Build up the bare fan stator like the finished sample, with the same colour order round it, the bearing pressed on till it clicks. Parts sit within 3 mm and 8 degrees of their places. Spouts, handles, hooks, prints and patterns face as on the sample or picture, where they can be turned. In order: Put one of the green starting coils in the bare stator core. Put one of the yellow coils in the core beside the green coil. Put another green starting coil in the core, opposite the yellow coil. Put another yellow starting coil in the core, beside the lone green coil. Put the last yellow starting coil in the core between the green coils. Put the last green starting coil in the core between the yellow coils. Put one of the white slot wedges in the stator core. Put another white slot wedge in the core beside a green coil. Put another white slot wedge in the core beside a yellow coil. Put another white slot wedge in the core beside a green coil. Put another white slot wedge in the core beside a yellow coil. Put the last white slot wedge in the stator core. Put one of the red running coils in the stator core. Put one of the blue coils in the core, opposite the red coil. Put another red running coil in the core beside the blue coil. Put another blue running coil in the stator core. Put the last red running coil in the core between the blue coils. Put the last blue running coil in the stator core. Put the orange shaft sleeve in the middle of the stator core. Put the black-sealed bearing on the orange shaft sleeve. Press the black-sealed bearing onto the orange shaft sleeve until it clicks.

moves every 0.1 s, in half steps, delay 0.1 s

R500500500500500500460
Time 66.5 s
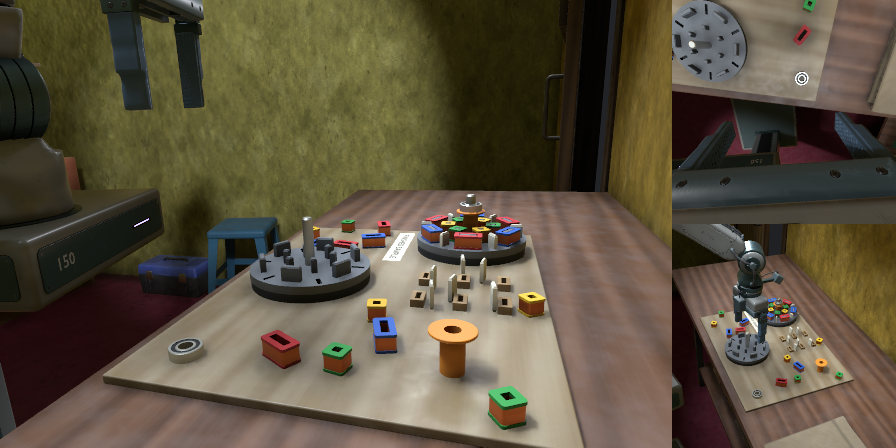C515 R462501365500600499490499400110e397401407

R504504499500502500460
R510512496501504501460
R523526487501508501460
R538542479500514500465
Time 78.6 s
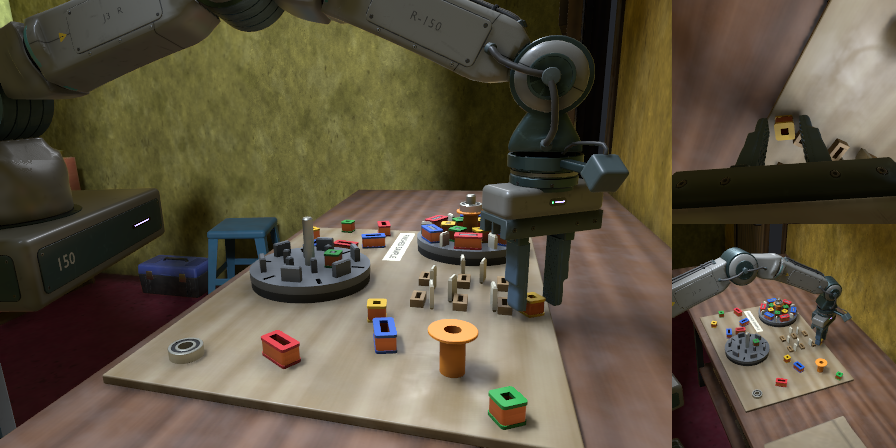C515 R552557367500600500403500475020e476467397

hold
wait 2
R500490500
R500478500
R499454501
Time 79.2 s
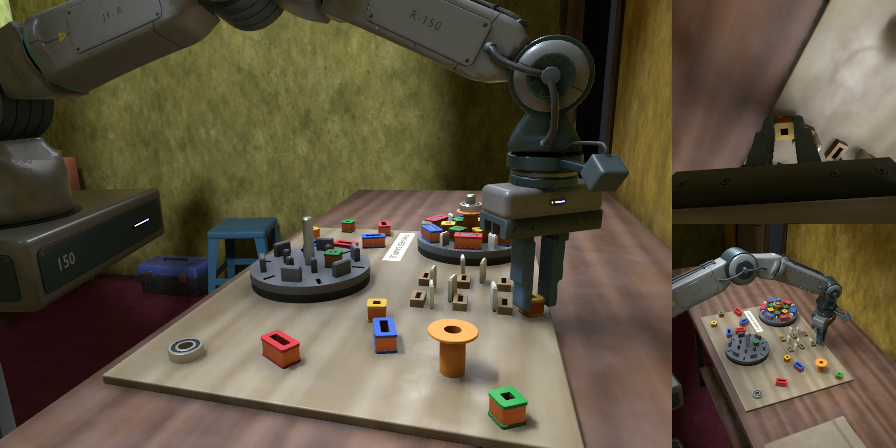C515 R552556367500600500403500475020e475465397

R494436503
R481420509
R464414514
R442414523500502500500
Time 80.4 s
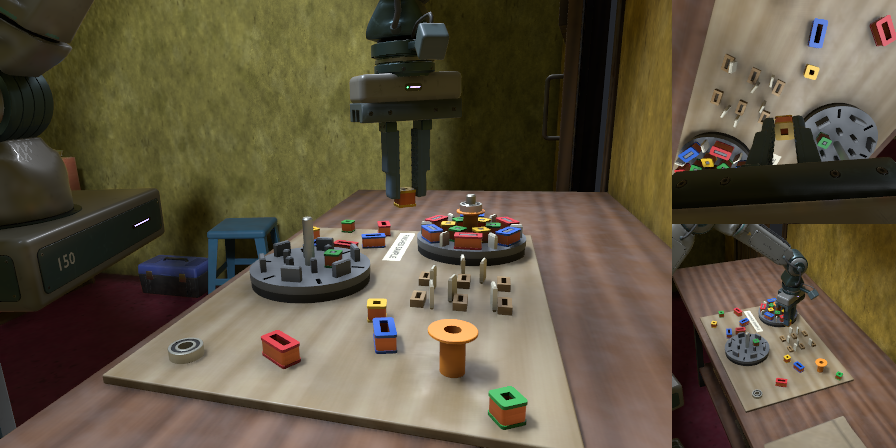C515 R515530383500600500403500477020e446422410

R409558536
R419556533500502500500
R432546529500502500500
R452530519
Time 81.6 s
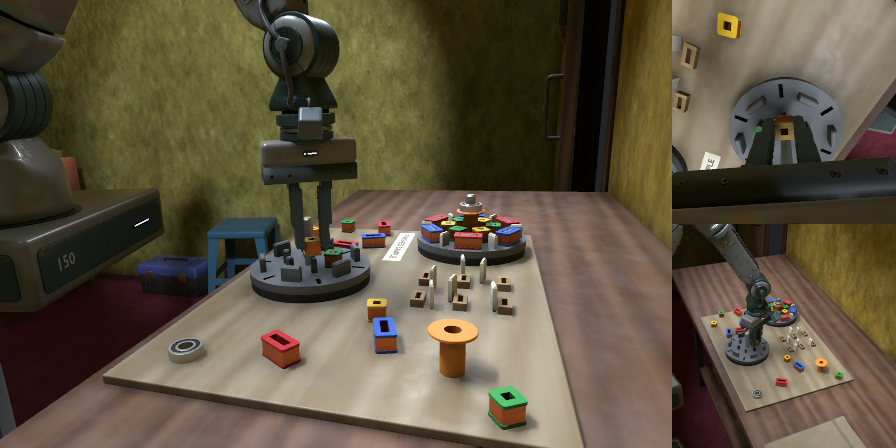C515 R492545392500600500402500480020e442418413

R501512501
R501514501
R500512500
R499510499
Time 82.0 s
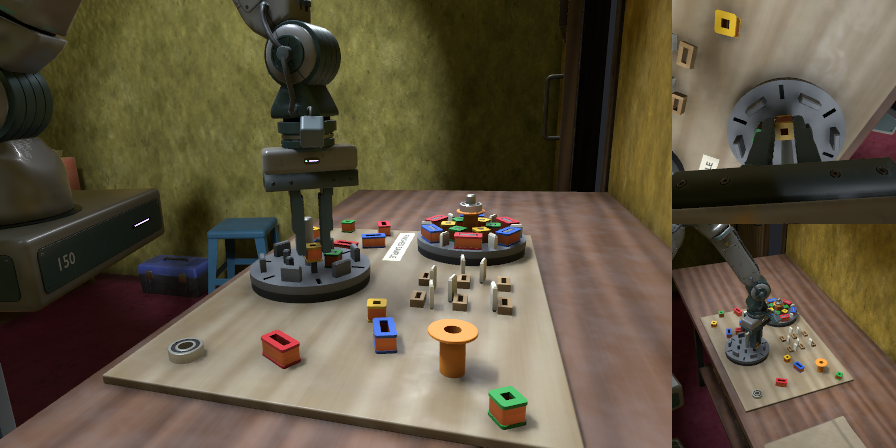C515 R492548393500600500402500480020e443419413

hold
R500504500
hold
hold
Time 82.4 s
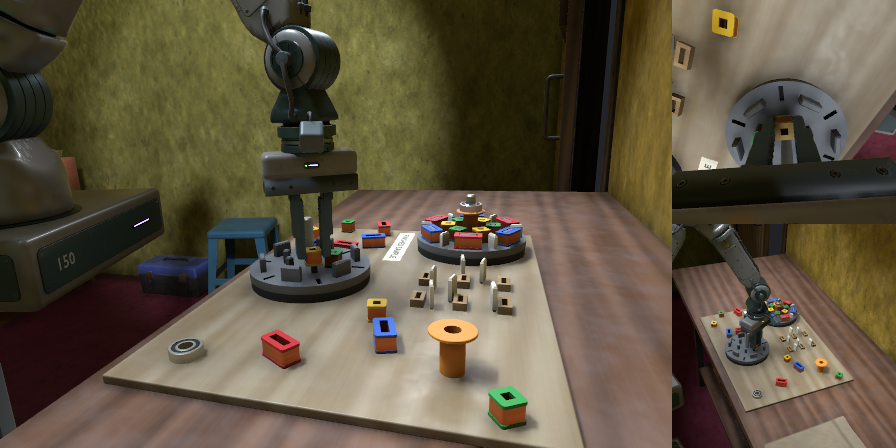C515 R492549393500600500402500480020e444420413

R500504500
R500508500
R500514500
R500516500
R499514499
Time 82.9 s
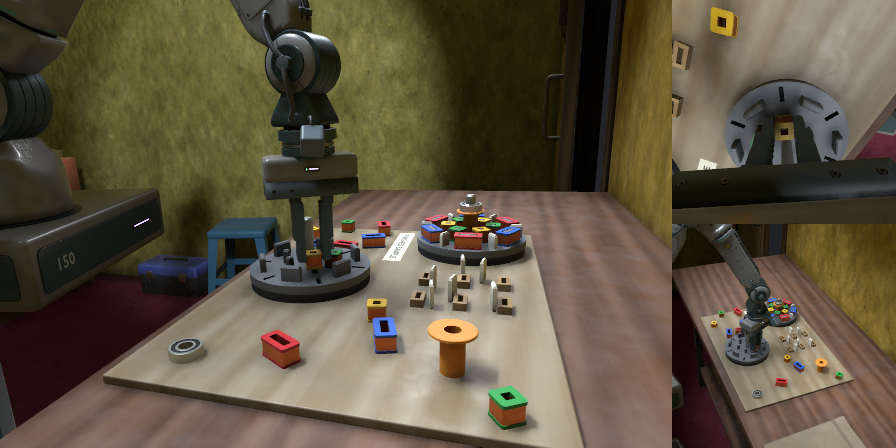C515 R492551393500600500402500480020e445421413

R500512500
hold
hold
R500500500500500500500
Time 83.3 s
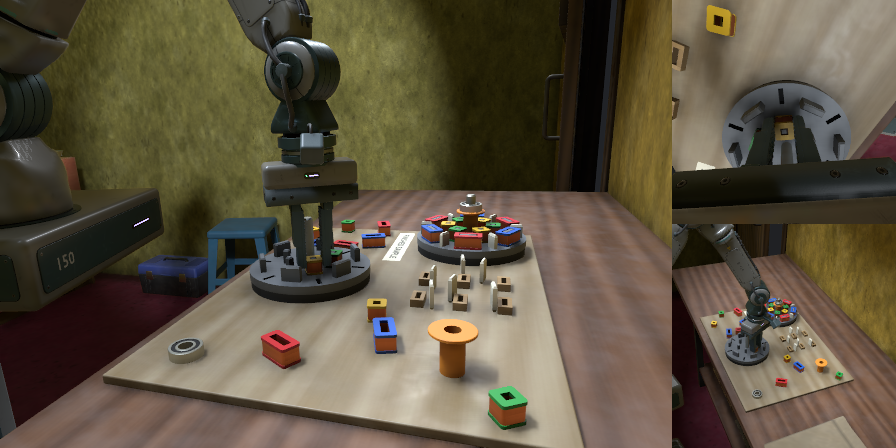C515 R492552393500600500402500480020e446421412

hold
hold
hold
R501500499500500500510
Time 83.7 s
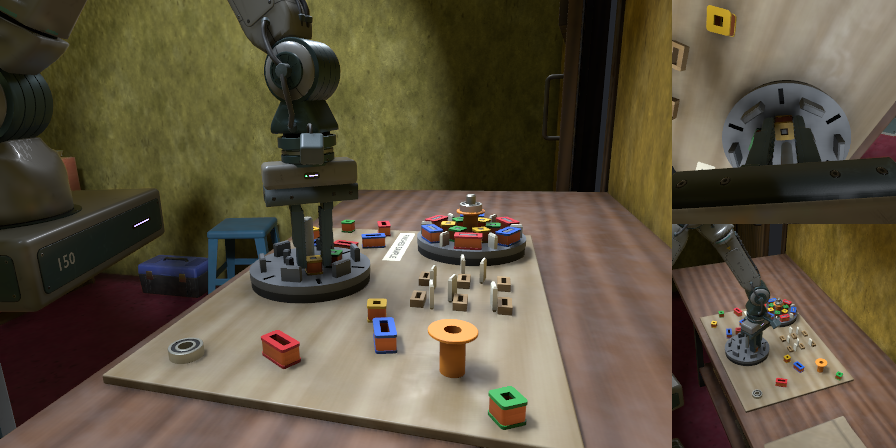C515 R492552393500600500402500480020e446421412

R500500500500500500504
hold
R500500500
hold
R500496500
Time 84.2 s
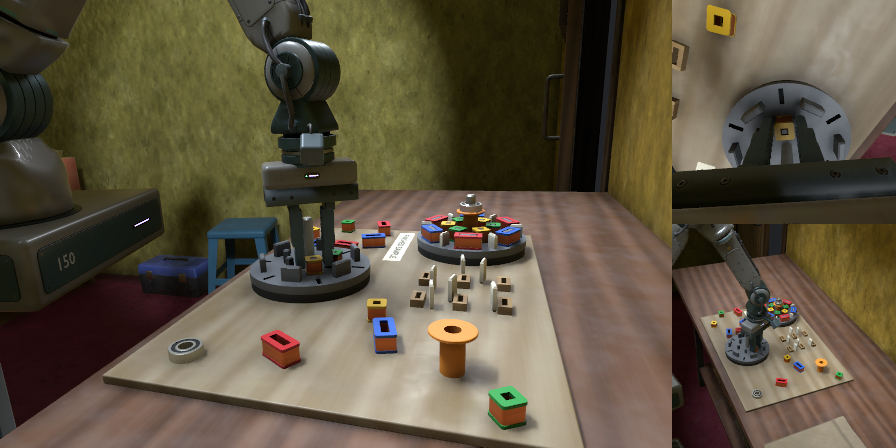C515 R492552393500600500402500480024e446421412

R500492500
R501474499
R503456494
R509442483
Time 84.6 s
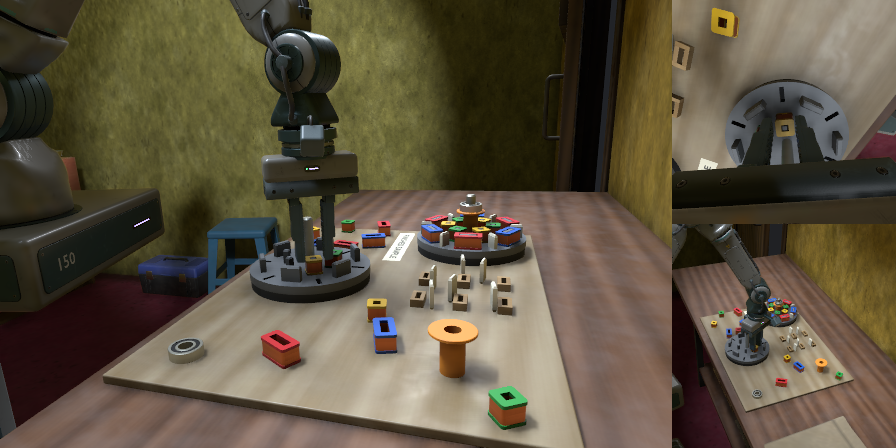C515 R493547392500600500402500480024e443419413

R517440468500502500511
R530448449500506500500
R540458431500508500500
R547476417501508501500
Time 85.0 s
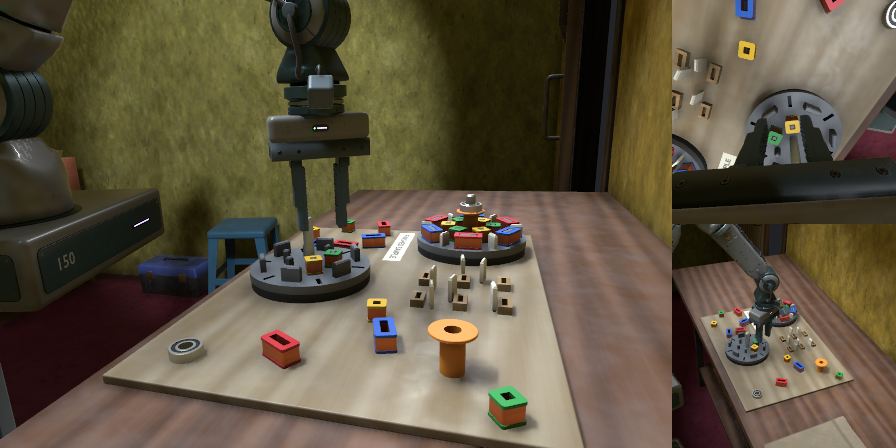C515 R498536383500600500401500483035e440417410

R550490412500506500500
R551500408500506500500
R553502409500508500500
R553510409500508500500
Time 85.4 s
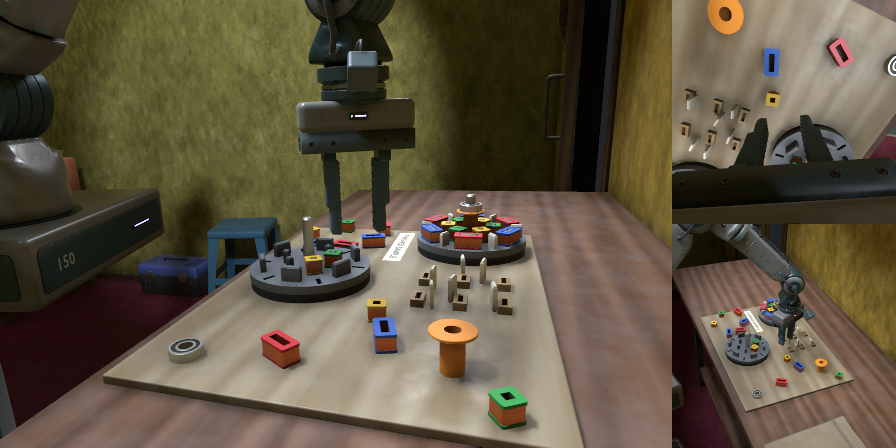C515 R508535364500600501401500488035e448424401

R553518409499506499500
R550530409499506499500
R551540408499508499500
R551548411500508500500
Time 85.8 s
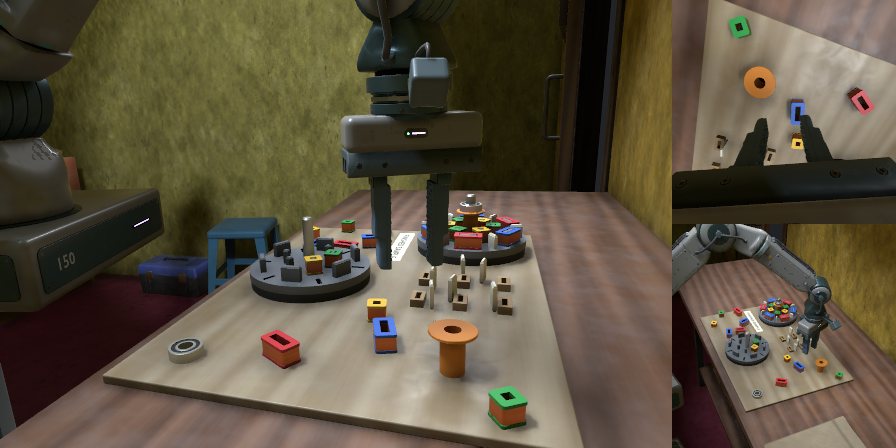C515 R519540345500600500400500493035e458437391

R553550412500506500500
R547546420499506499500
R539538433499506499500
R527526452499506499500
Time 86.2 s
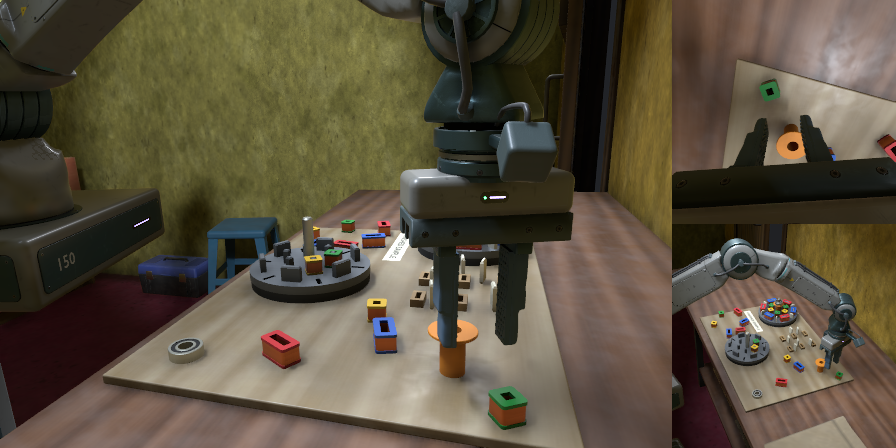C515 R528549329499600500400499497035e465455379

R517518468
R509510486
hold
hold
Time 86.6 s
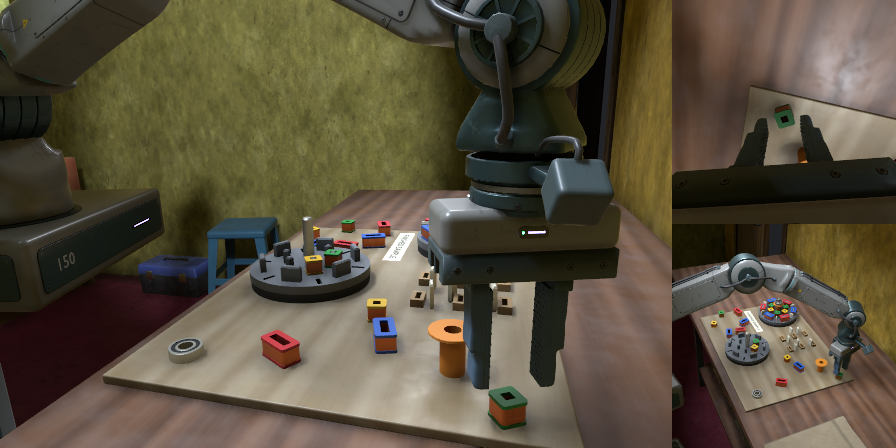C515 R530552325500600500400500499035e467461376

R500498500
hold
R499502501500490500500
R498506504500476500500
R497510506500468500500
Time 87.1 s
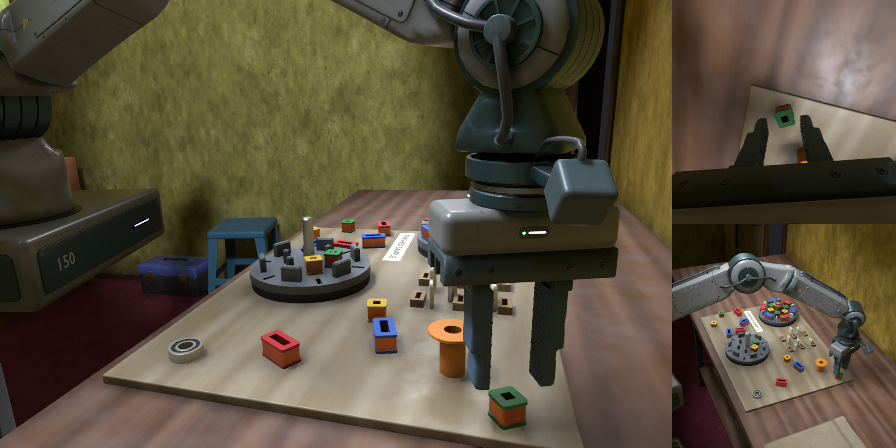C515 R530552325500600500400500492035e467460376

R497514506500466500500
R496518504500478500500
R497522503500490500500
R500520500
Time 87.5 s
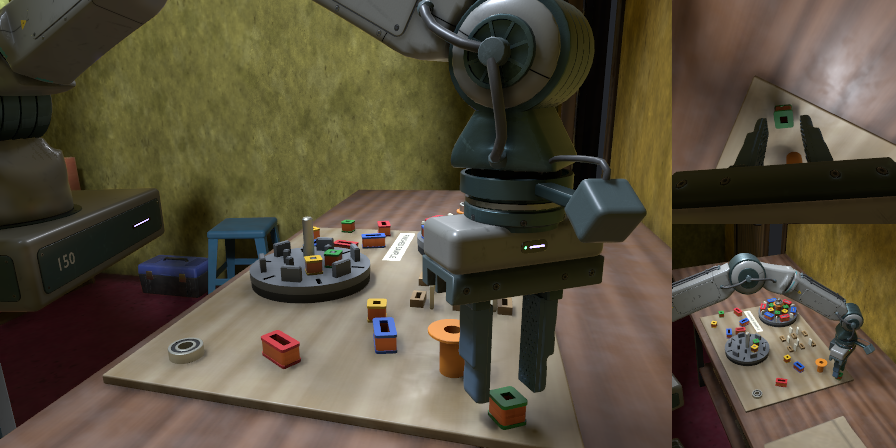C515 R529556326500600500403500475035e466461375

R500516500
hold
hold
R500500500500500500465
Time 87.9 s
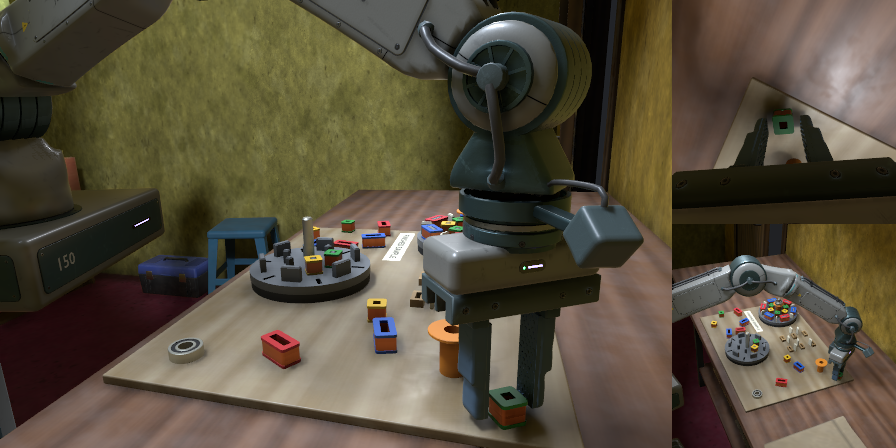C515 R530558326500600500403500475035e467462375

hold
hold
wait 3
R500492500
R500482500
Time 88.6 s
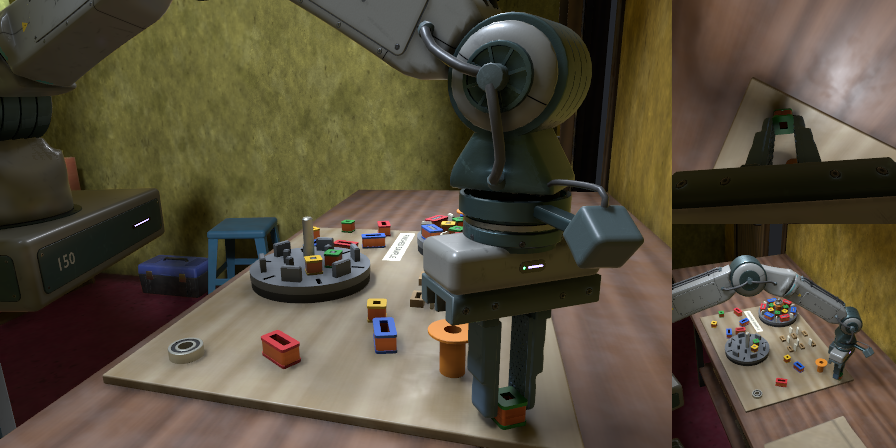C515 R530558326500600500403500475020e467462375

R499466501
R497452506
R491440519
R483434535
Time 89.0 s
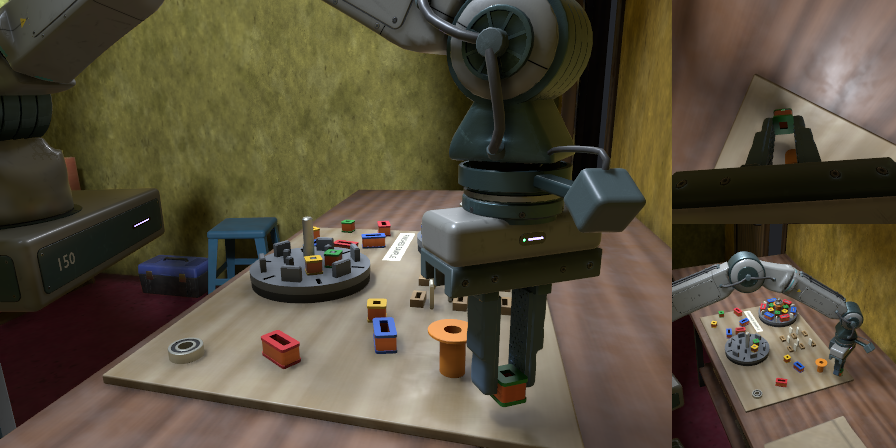C515 R529550327500600500403500475020e465455377

R474432555
R467432570501502501500
R459434583
R456434588501502501500
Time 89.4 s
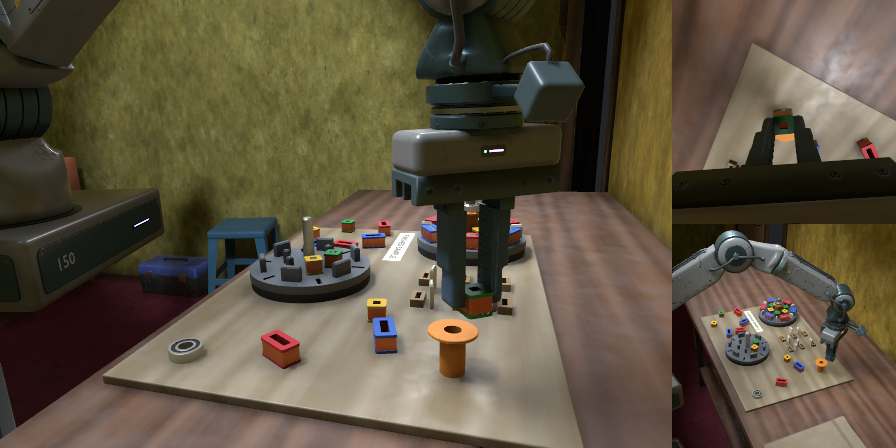C515 R524537339500600500403500476020e458439387

R454440590500502500500
R456448588
R456464588
R457478590501502501500
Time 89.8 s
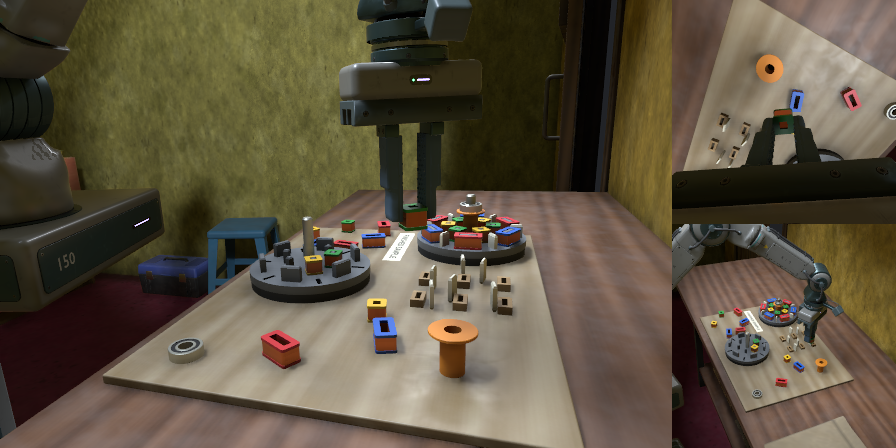C515 R515525357500600500403500477020e447424399

R456492591
R456498591
R454500590
R456502588500502500500
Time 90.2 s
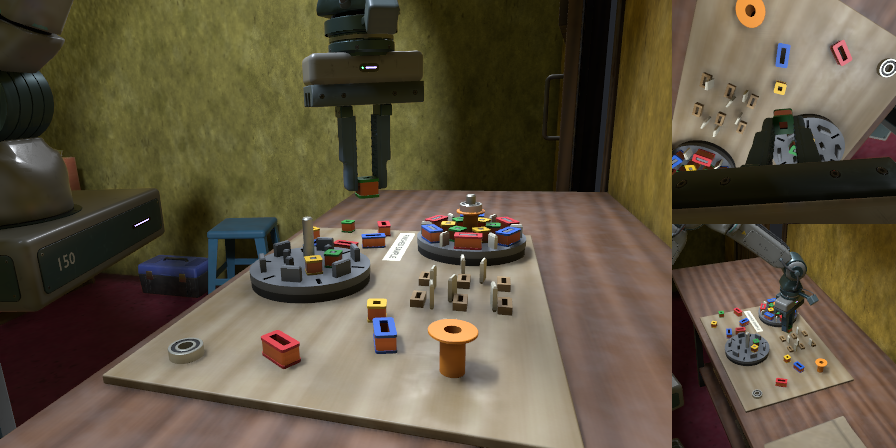C515 R506524376500600500403500477020e438416408

R456506588
R457512590
R457520590
R457528587
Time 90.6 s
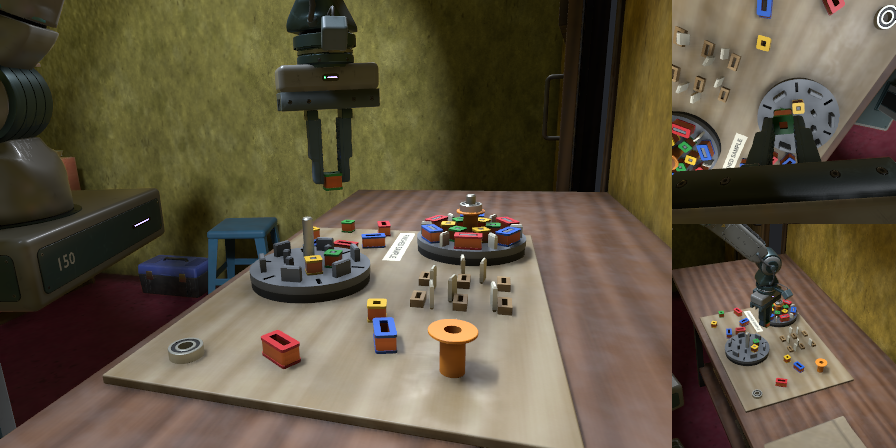C515 R497526394500600500402500478020e431412415

R461532576501502501500
R468532564
R478534544
R484536528
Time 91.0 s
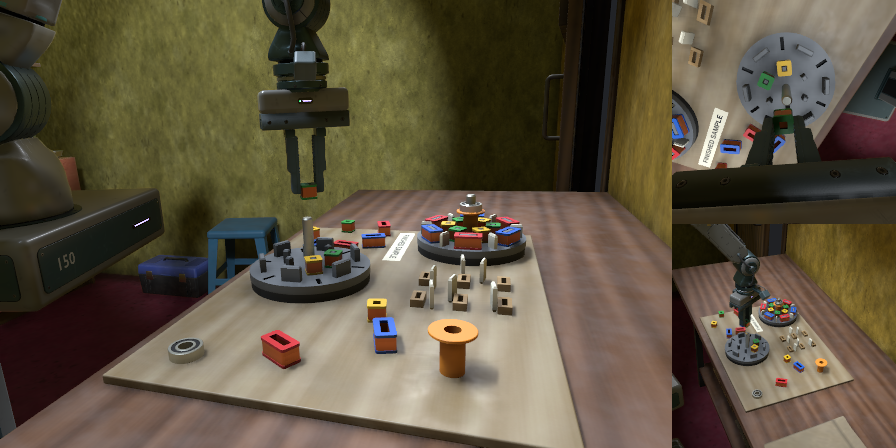C515 R490532409500600500402500479020e430411420

R492536512500500500500
R498534504
R500534500
R501532499
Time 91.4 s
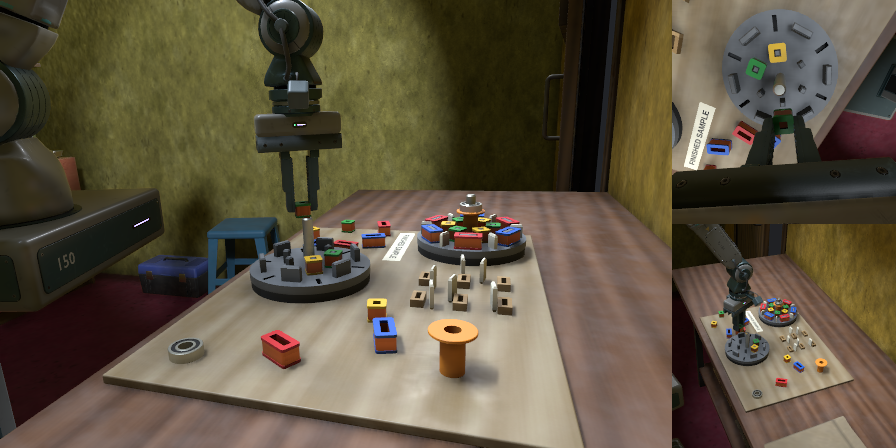C515 R488539412500600500402500479020e434414421

R499530499
R500524500
R500518500
R500510500
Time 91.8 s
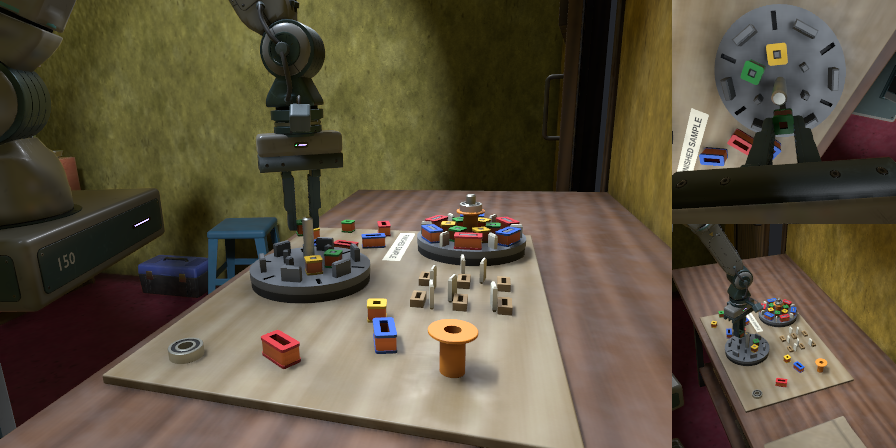C515 R488545411500600500402500479020e438416421

hold
hold
hold
R500504500
R500508500
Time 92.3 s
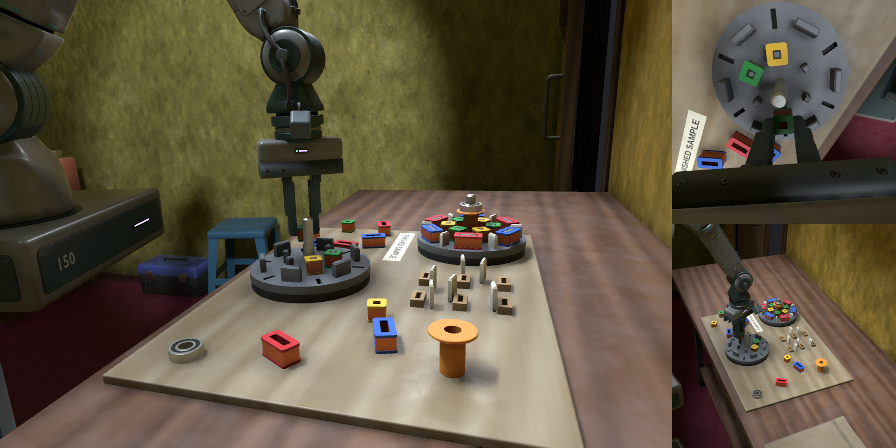C515 R488546411500600500402500479020e438416421

R500512500
R500514500
R500512500
R500510500
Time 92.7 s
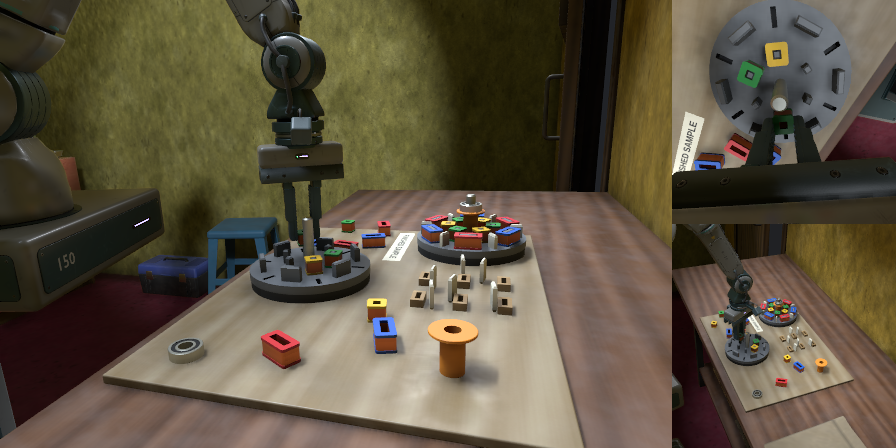C515 R488549412500600500402500479020e440418421

hold
hold
hold
R500504500
R500510500
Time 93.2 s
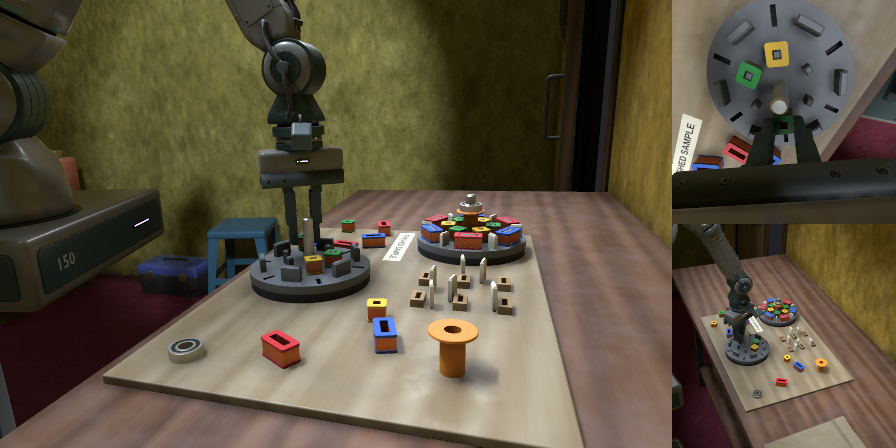C515 R488550412500600500402500479020e441418421

R500514500
R500516500
R500514500
R500512500
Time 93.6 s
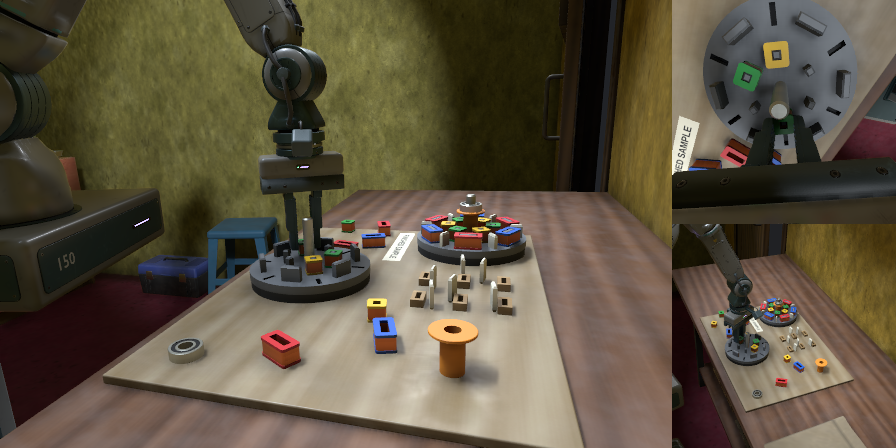C515 R488552412500600500402500479020e443419421

hold
hold
R500500500
hold
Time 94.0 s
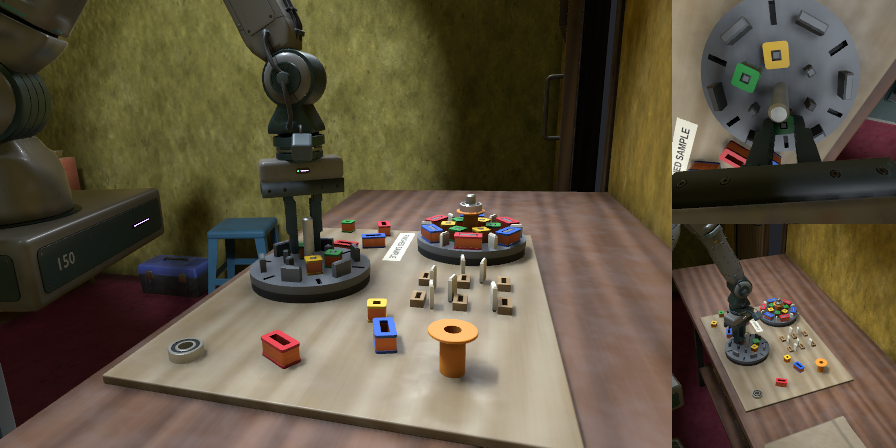C515 R489553412500600500402500479020e443420421

hold
hold
R500500500500500500510
R501500499500500500504
hold
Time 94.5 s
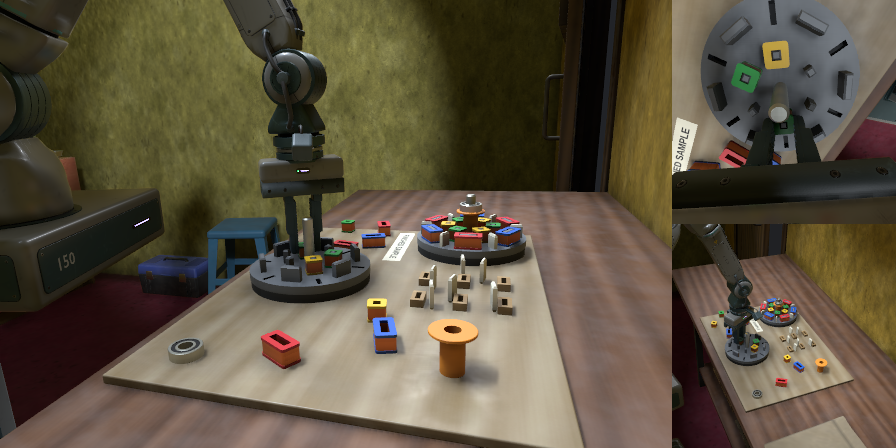C515 R489553412500600500402500479028e443420421

R500500500
hold
R499496501
R500492500
R499478501
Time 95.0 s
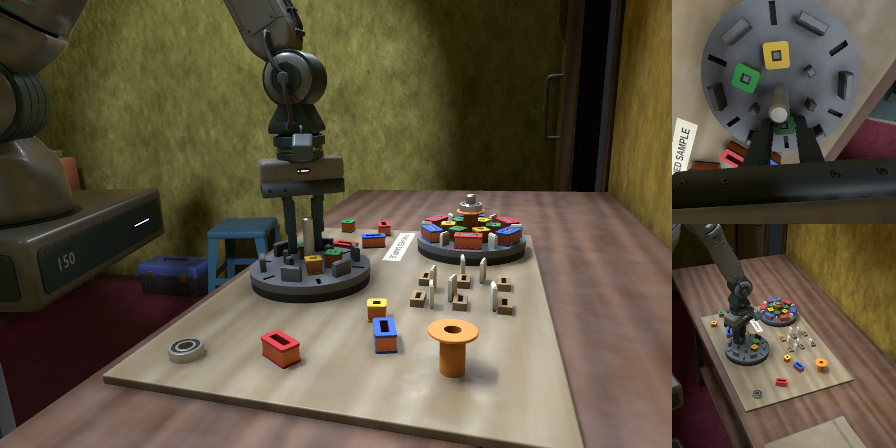C515 R489552412500600500402500479024e443419421

R498466504500498500500
R499462517500494500500
R501470531500488500500
R502484552500482500500
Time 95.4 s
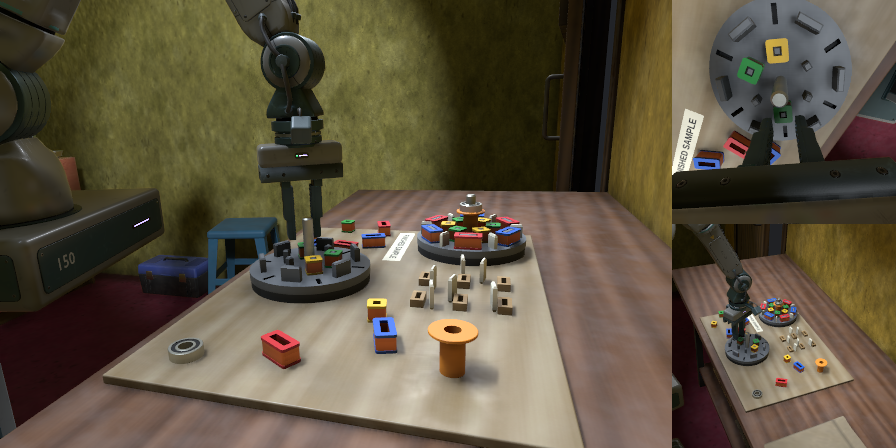C515 R488546414500600501403500477024e437416422

R501494569500480500511
R500502584499478501500
R501506591500478500500
R501514594500478500500
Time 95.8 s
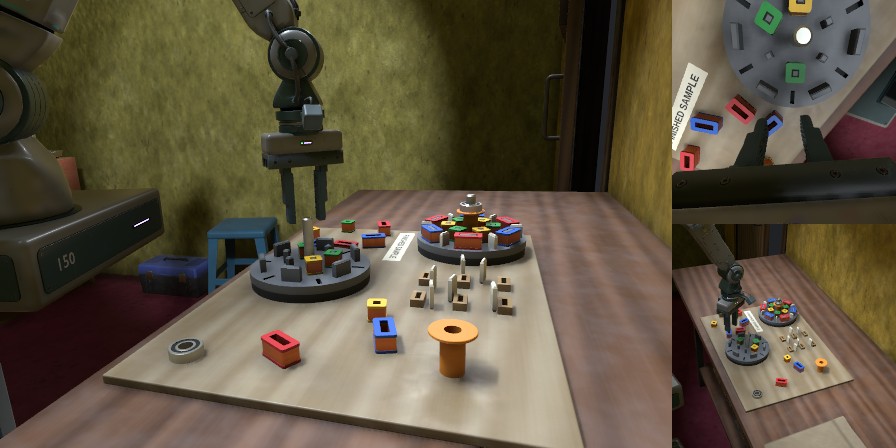C515 R489545428499600500407499463035e436416429

R501520591500478500500
R499526582500478500500
R501526569501478499500
R500520548500484500500
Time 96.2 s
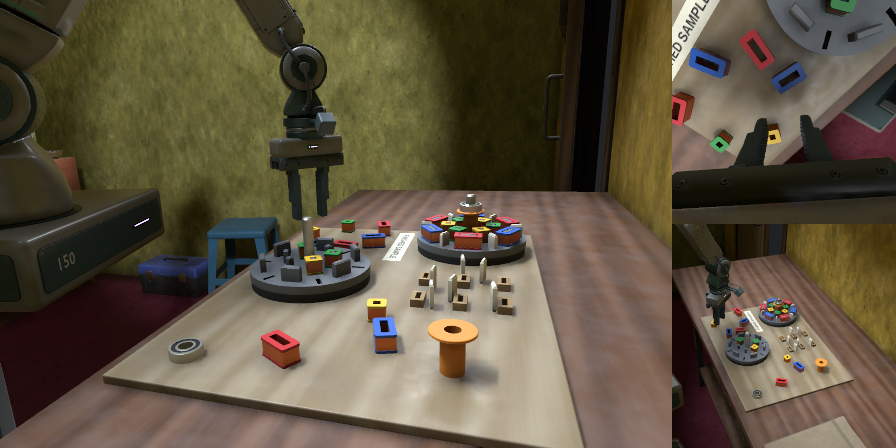C515 R489549446500600500414500449035e439420437

R501512531500488500500
R501506516
R500502506
hold
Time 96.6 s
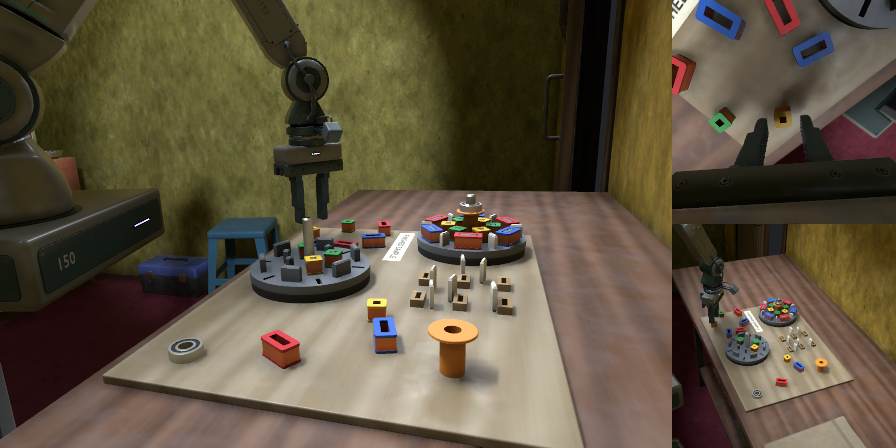C515 R489552452500600500418500443035e440421440

hold
R499504501500498500500
R497508503
R496512504500496500500
R496514504500496500500
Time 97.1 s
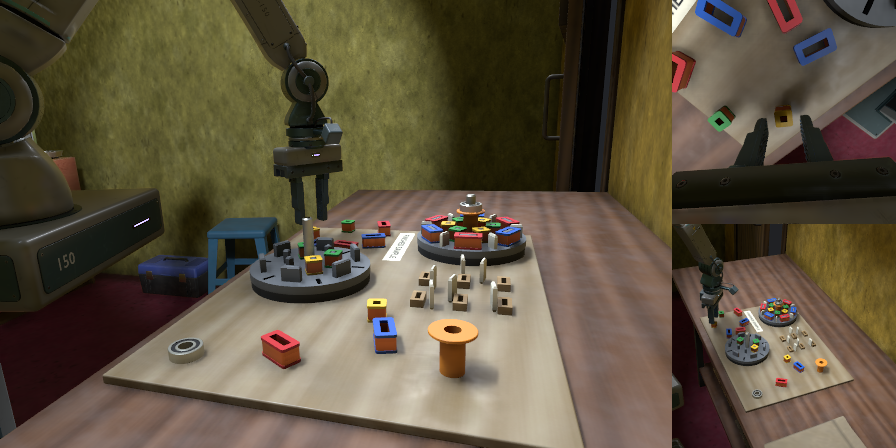C515 R489553453500600500419500442035e441422440

R497520503
R499522501
R500520500
R500514500
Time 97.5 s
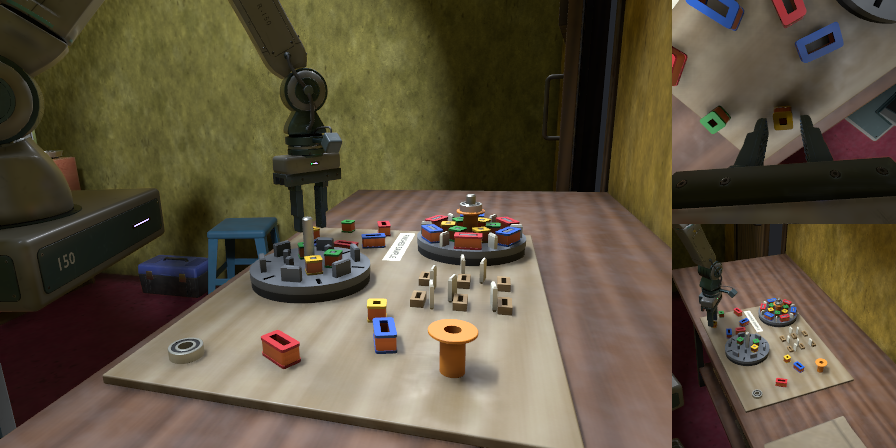C515 R488557453500600500420500440035e443424441

R500508500
hold
hold
R500500500500500500465
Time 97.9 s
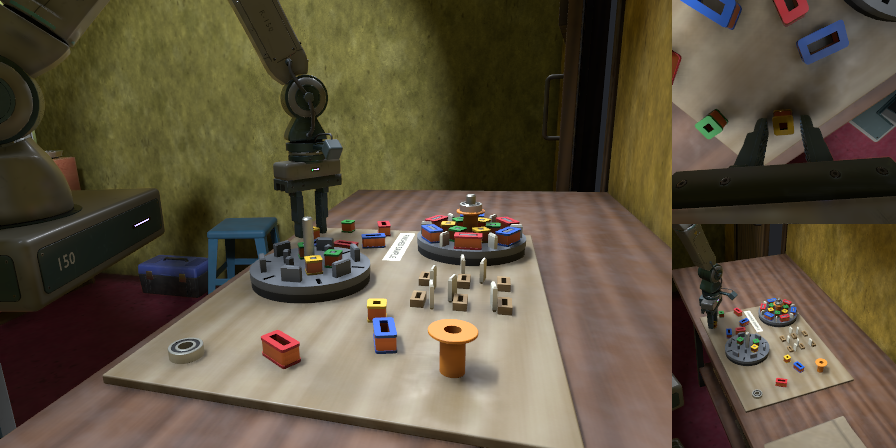C515 R488558453500600500420500440035e444425442

hold
hold
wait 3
R500490500
R500476497500498500500
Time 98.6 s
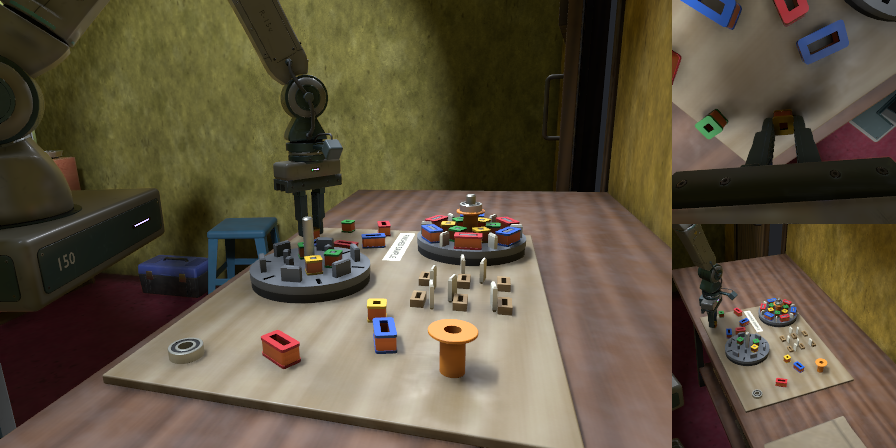C515 R488558453500600500420500440020e443425442

R497456484500492500500
R495442467500486500500
R493442444501476501500
R490454423501470501500
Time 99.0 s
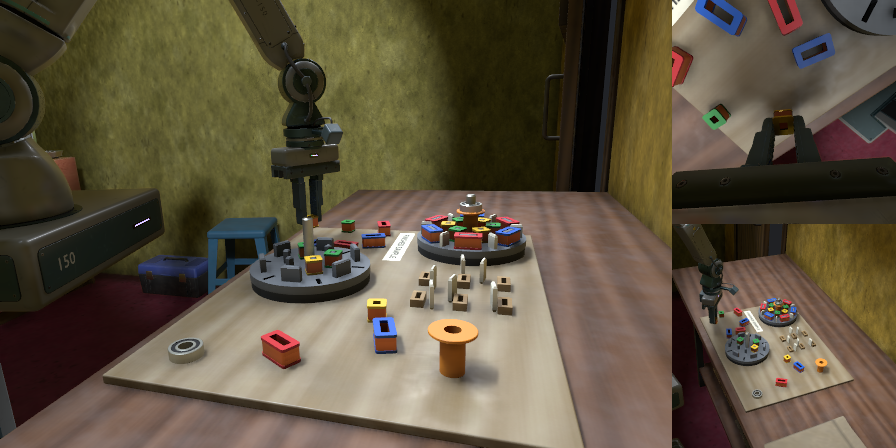C515 R488549449500600500424500435020e437418435

R487474404500466500500
R486488394500466500500
R484498390500466500500
R484502390500466500500
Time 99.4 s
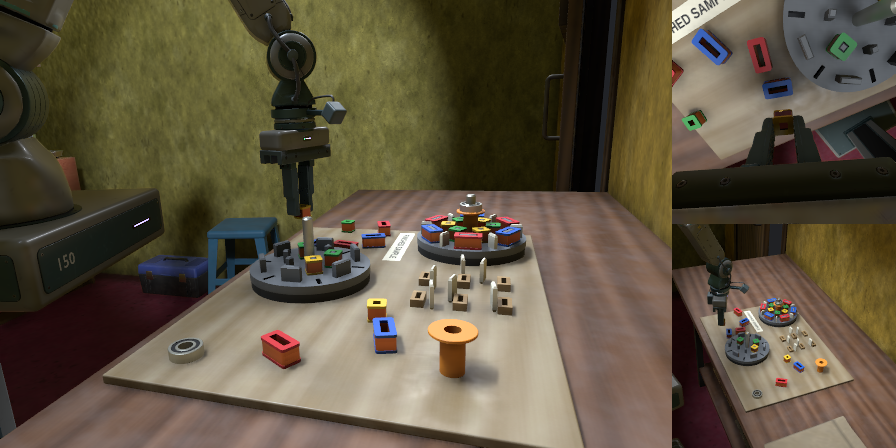C515 R485544429500600500442500419020e434414422

R484506399500466500500
R488508412500466500500
R492510434500472500500
R494508454500480500500
